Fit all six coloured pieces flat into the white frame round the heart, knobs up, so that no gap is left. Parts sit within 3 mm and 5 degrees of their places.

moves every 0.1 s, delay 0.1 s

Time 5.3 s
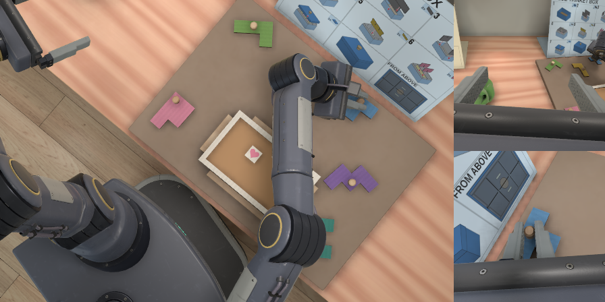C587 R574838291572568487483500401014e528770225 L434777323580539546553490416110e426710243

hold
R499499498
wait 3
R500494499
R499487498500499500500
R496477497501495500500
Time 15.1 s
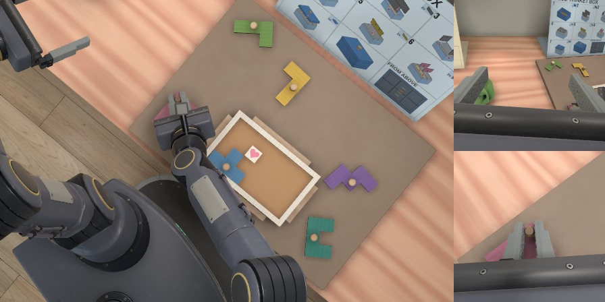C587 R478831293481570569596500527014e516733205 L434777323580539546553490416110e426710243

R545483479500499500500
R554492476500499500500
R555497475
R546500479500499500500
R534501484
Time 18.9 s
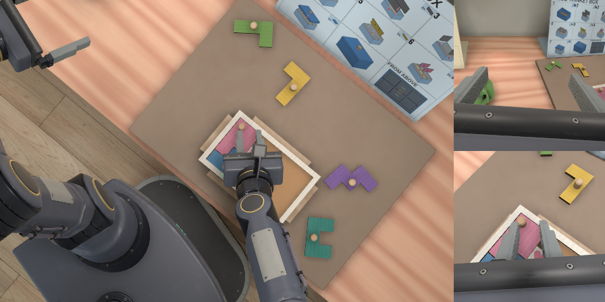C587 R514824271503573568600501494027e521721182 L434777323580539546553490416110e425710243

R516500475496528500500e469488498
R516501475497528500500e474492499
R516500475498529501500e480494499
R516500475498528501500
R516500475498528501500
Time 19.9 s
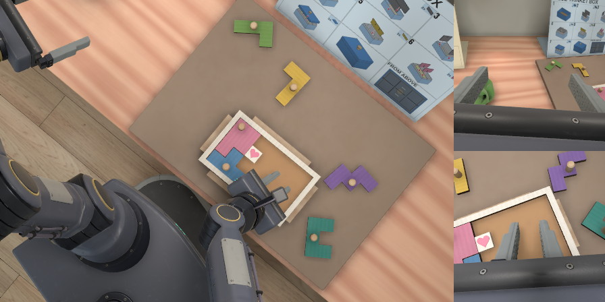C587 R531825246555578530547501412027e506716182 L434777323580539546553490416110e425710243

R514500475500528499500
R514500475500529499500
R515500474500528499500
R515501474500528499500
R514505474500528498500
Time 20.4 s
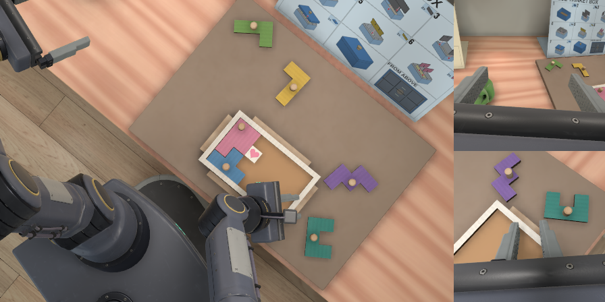C587 R538825233563577500499501400027e506718186 L434777323580539546553490416110e425710243

R513509476499527498500
R512514477499526498500
R510517480499522498500
R507515486499515498500
R505510490500509499500
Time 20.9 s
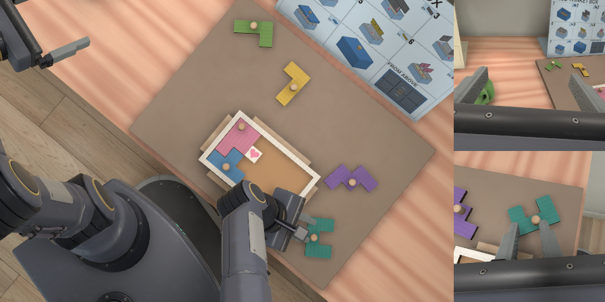C587 R544831222559575471456500410027e508723196 L434777323580539546553490416110e425710243

R502504495500505500500
hold
hold
hold
R503504497
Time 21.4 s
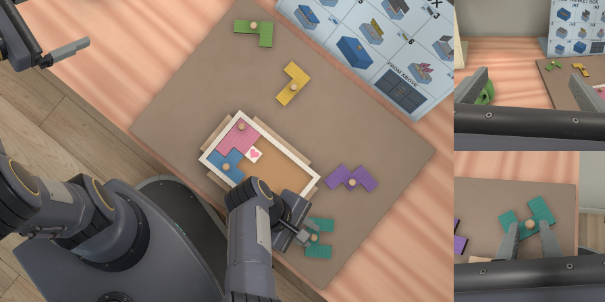C587 R545833221558575467450500413027e508724197 L434777323580539546553490416110e425710243

R505508495
R508512494
R508512494500499499483
R507509495
R503505497501500500500
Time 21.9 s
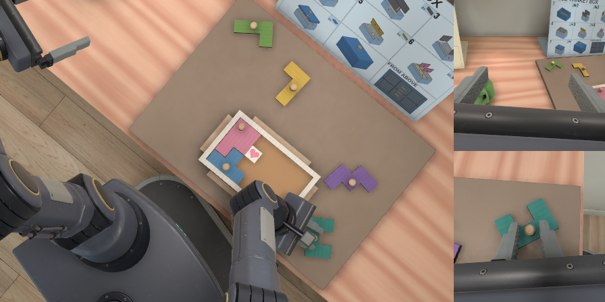C587 R548838219559574467451500413018e510726200 L434777323580539546553490416110e425710243

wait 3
R500500499500500500496
R500500499500500500504
hold
hold
R500495499
R499488500501498500500
R497479503501493500500
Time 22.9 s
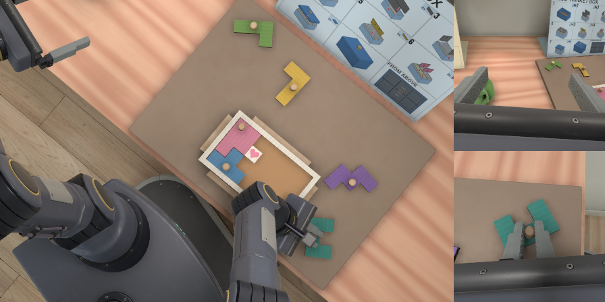C587 R549837219559574467451500413014e510725198 L434777323580539546553490416110e425710243

R496473506500487500500
R493475510500481500500
R492483513500476500500
R490491515500472500500
R490497516500471499500
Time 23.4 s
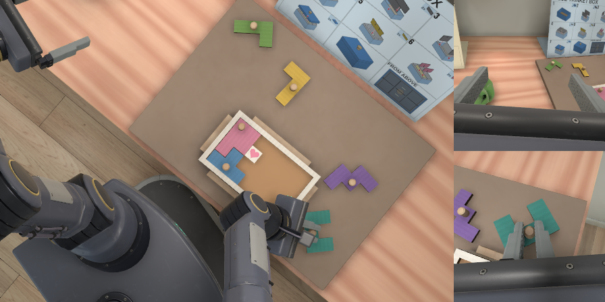C587 R545827224566574487480500402014e507718186 L434777323580539546553490416110e425710243

R490499516500471499500
R489500516500472500500
R489499516500472501500
R489500516501471500500
R489499516501471500500
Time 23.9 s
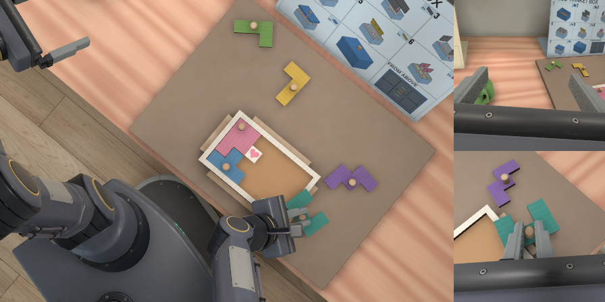C587 R540826233564574521532500405014e507716180 L434777323580539546553490416110e425710243

R489500515500472500500
R489499516500471500500
R488500516500470500500
R488499516501471500500
R488499515501471500500
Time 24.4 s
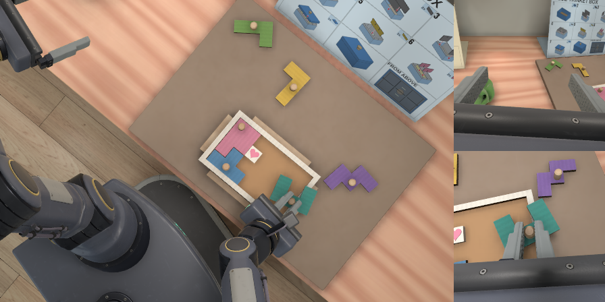C587 R534827242545574550575500434014e512715173 L434777323580539546553490416110e425710243

R488499515500471500500
R488499515500471500500
R488499516500471500500
R488499515501471500500
R487499515500470500500
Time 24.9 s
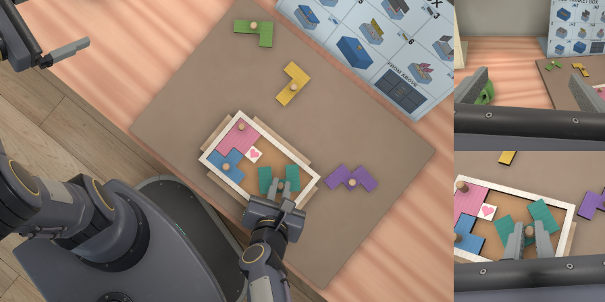C587 R529826249518574565596500474014e522717169 L434777323580539546553490416110e425710243

R488499514500471500500
R488499515500471500500
R488499514501472501500
R489499512501475501500
R492500509501480500500
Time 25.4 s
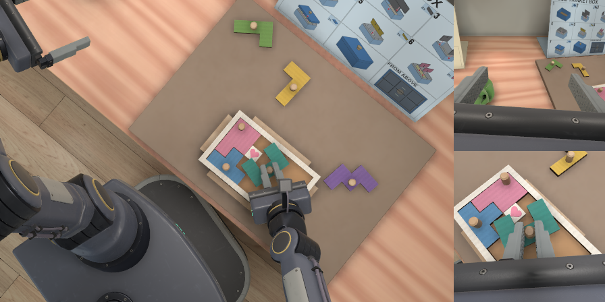C587 R522827258480574564596500530014e544730165 L434777323580539546553490416110e425710243

R494502505501487500500
R496504502500493500500
R498503500
hold
hold
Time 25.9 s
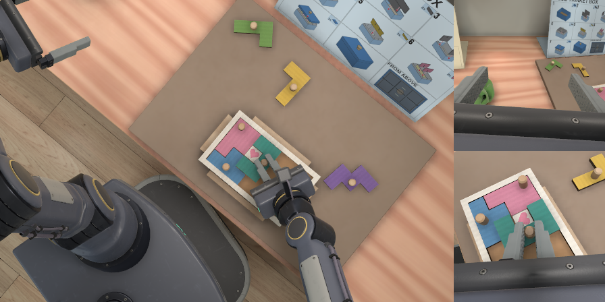C587 R520828260469574560589500545014e548734166 L434777323580539546553490416110e425710243

hold
R501500499
R501502498500499500500
R501503498
R500504499
R499504500
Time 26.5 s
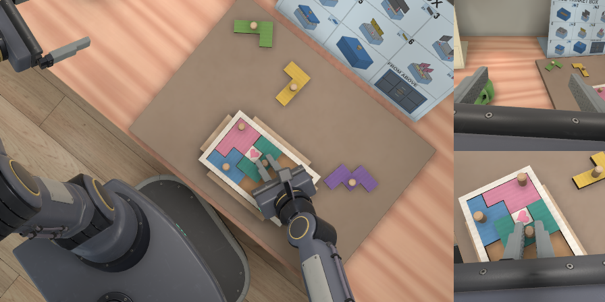C587 R520829260469574560589500546014e549735166 L434776323580539546553490416110e425710243

R499503501501500500513
R500502501
hold
R500499499
R499499499
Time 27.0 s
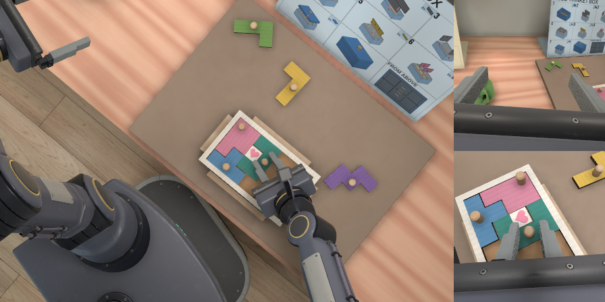C587 R520830260469574560589500546027e550736167 L434777323580539546553490416110e425710243

hold
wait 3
R499494499
R499489499
R500485500500502500500
R501485503501504500500
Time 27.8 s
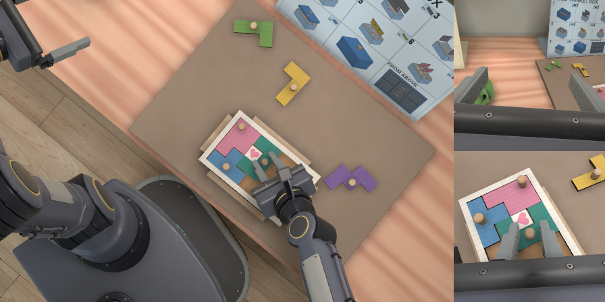C587 R520827261469574560589500545027e548734166 L434777323580539546553490416110e425710243

R503490508502509501500
R506496514503514501500
R508499520505520501500
R509499524506524501500
R510499525505526501500
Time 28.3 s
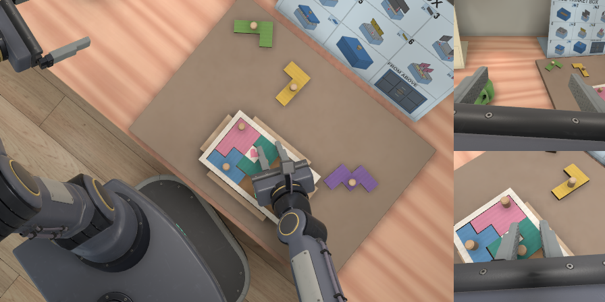C587 R524824269487569571598500518027e542730172 L434776323580539546553490416110e425710243

R510499525504527500500
R510499526503527500500
R510499526502527499500
R511500526501527499500
R510500524500527499500
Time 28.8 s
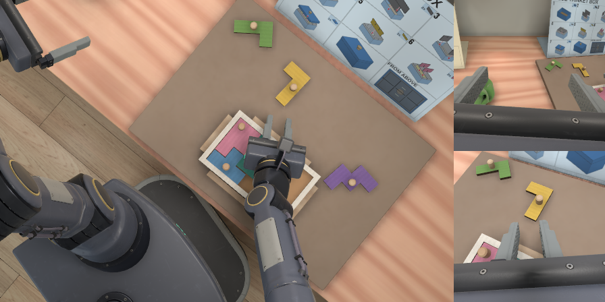C587 R529825283522566572596500471027e520725192 L434777323579539546554490416110e425710243

R509502520499523500500e433502536
R506505516498518501500e435508531
R506506514498516501500e442513528
R506507515499516500500e458517526
R506512515499516501500e482520524
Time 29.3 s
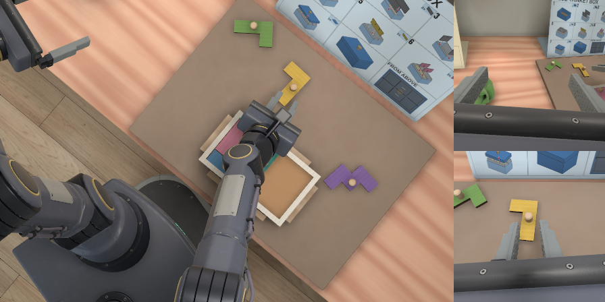C587 R533827293544567559581500441027e491729208 L434776323580539546553490416110e426710243

R505516512498514501500e498519521
R503514506499509501500
R501507502500505501500
hold
hold
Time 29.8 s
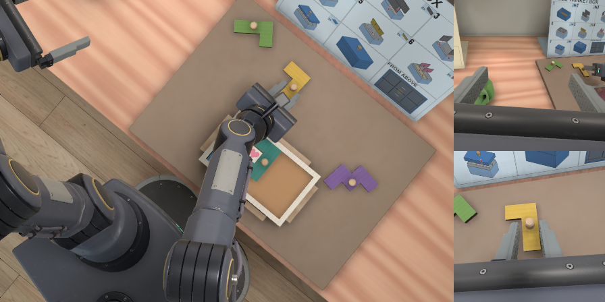C587 R535833297551569551571499430027e491735214 L434777323580539546553490416110e426710243

hold
R502503502
R505508505
R508512507
R509513507500499500483
R506508505
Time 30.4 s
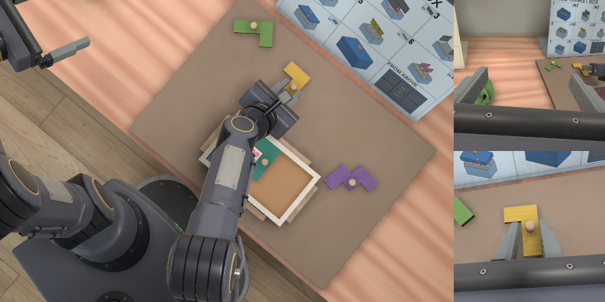C587 R537836299551569551571500429027e492739218 L434777323580539546553490416110e425710243

R503504502
R501500500501500500500
hold
hold
R500500499500500500496
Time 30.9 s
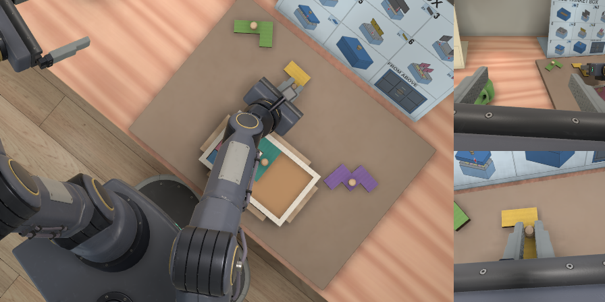C587 R538838300551569552572500430013e492741219 L434777323580539546553490416110e425710243

R500500499500500500504
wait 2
R500495499
R500488498
R501475496500499501500
R500466493500498501500
R500466489500497500500
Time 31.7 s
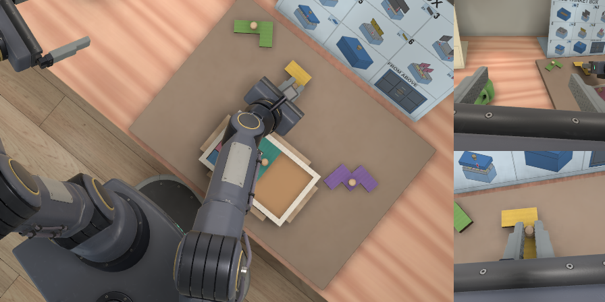C587 R539831300550569552572500431013e497735213 L434777323580539546553490416110e425710243

R499473486500495500500
R499482485500494500500
R499491483500493500500
R500496483501493499500
R499498483501492500500
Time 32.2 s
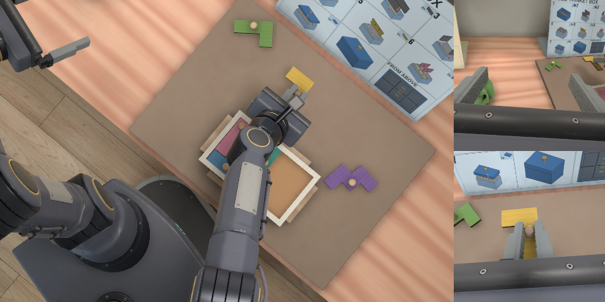C587 R538822293544569557579500438013e498726204 L434777323580539546553490416110e425710243

R499500482500491500500e495493489
R499500482499490500500e513492485
R499501481500489500500e533492480
R500500482500487501500e545493476
R499500483500485500500e548497473
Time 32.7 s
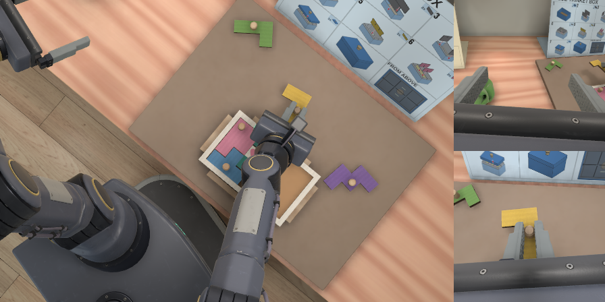C587 R538822284534569564588500453013e508722195 L434776323580539546553490416110e425710243

R499499483500484500500e547500472
R498499483501483500500e546503470
R498498483501481500500
R498499483500480500500
R498499483500479500500
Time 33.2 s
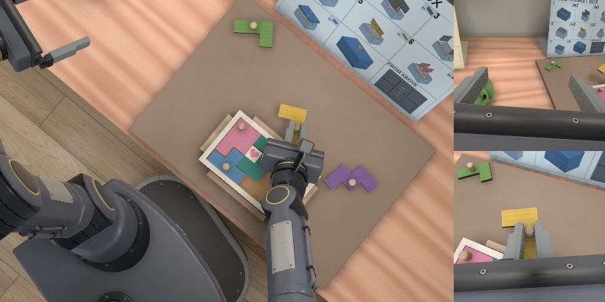C587 R537822276514569571598500481013e530724179 L434777323580539546553490416110e425710243

R498500482500477500500
R499499482500475501500
R499499482500474501500
R498499482501473500500
R497500481501472500500
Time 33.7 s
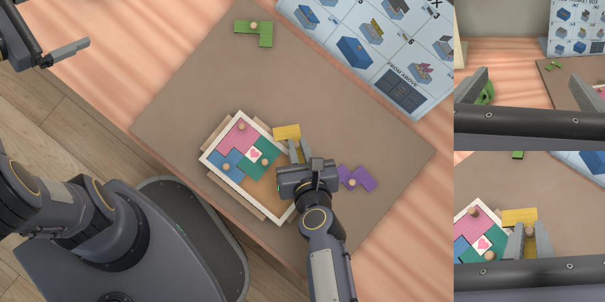C587 R536822267483569570597501524013e547732164 L434777323580539546553490416110e425710243

R498499482500472500500
R498500482500473501500
R498500482500473501500
R498502485500477500500
R498504489500483500500
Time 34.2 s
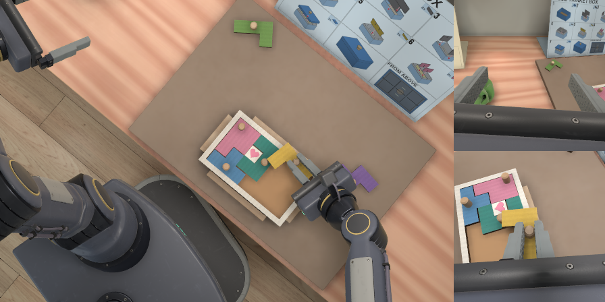C587 R536822258451569554575500567013e555740161 L434776323580539546553490416110e425710243

R498509493500490500500e510513503
R499513497
R499512499500499500500
R499508499
R499504499
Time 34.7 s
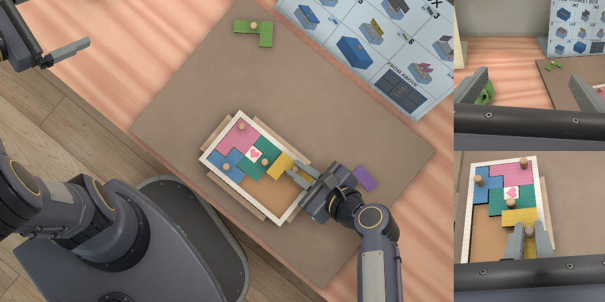C587 R535827256445569548566500575013e559745162 L434776323580539546553490416110e425710243

hold
hold
hold
R500499499499500500500
R500499499496500499500
R500500499495500498500
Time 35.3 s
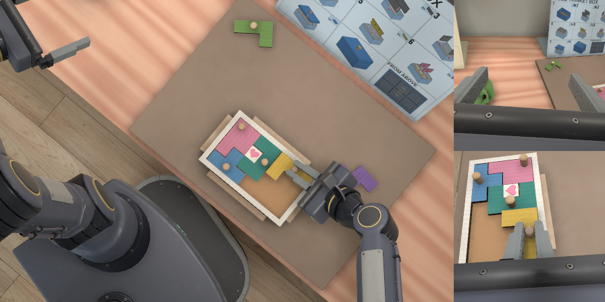C587 R535828256445570546566502575013e558745163 L434776323580539546553490416110e425710243

R499502499497500499500
R499502500
hold
R499501500502500500500
R500502499504500500500
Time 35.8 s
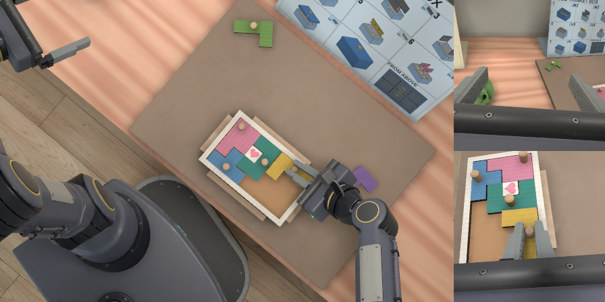C587 R535829256446571545566503575013e558744165 L434777323580539546553490416110e425710243

R500503499505500500500
R500502499
R500501500501500500514
hold
R500500500
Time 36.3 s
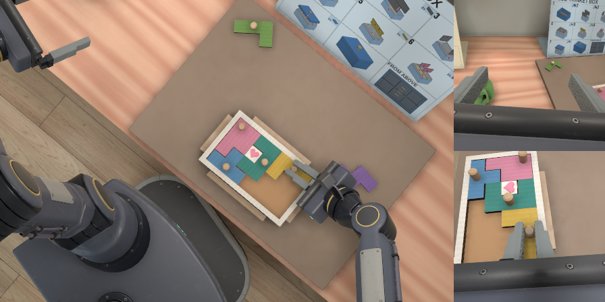C587 R535830256446569548566500575013e560746163 L434776323580539546553490416110e425710243

hold
hold
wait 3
R500494499
R499489499
R499485503
